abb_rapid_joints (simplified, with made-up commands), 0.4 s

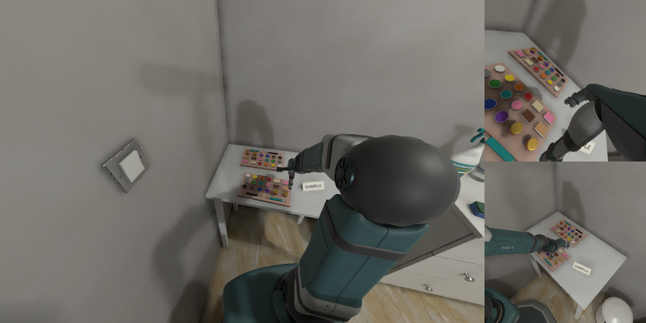R joints 20 4 131 8 0, 488 -140 116, 0 0 -100, 94 -34 0, 96, tips 15 -12 123, 21 101 126, 4 107 126. Torso joints 530. Base. Camera 23 160 687, 72 -11 -68, -15 -99 0
MoveAbsJ [20.0,3.7,131.4,7.9,-0.2], v10, fine, tool0;
g_MoveTo 96.0;
Set_thumb [14.9,-11.8,123.0];
Set_index [21.0,101.5,125.6];
Set_middle [3.7,106.6,125.7];
Set_torso [529.5];
Set_base [0.0,0.0,0.0];

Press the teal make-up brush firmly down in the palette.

MoveAbsJ [15.2,3.1,142.4,-2.6,0.0], v200, fine, tool0;
Set_thumb [14.8,-12.4,123.4];
Set_index [21.3,105.9,123.7];
Set_middle [3.7,106.6,125.8];
